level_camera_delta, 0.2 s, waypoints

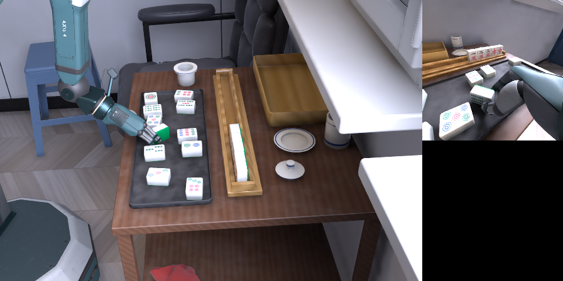R -174 752 1058, 48 79 39, 63 0 -77, 14, tips 15 25 124, 15 65 126, 7 43 74. Camera 779, -2 59 81, 100 3 0

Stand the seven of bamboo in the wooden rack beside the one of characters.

R500500500500500500495t500502500i501495499m500501499
